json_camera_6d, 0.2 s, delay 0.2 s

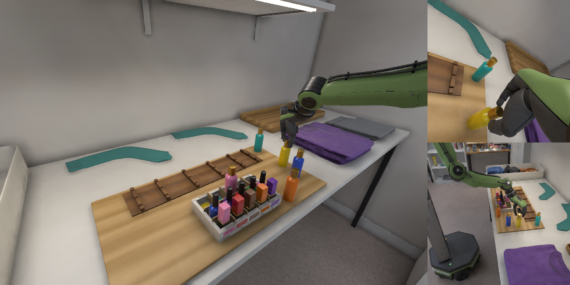R 264 -4 707, 11 88 46, -10 -45 89, 17, tips 15 24 124, 15 70 125, 6 43 74, -10 40 66. Base. Camera 418, 3 -89 -45
{"arm": {"position": [0.264, -0.004, 0.707], "rotation": [-0.989, 0.140, -0.039, -0.098, -0.449, 0.888], "gripper": 0.017, "thumb": [0.015, 0.024, 0.124], "index": [0.015, 0.070, 0.125], "middle": [0.006, 0.043, 0.074], "ring": [-0.010, 0.040, 0.066]}, "base": [0.000, 0.000, 0.000]}

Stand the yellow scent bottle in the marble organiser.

{"arm": {"position": [0.264, -0.004, 0.707], "rotation": [-0.989, 0.140, -0.038, -0.098, -0.449, 0.888], "gripper": 0.008, "thumb": [0.015, 0.032, 0.124], "index": [0.015, 0.062, 0.125], "middle": [0.006, 0.043, 0.074], "ring": [-0.010, 0.040, 0.066]}, "base": [0.000, 0.000, 0.000]}
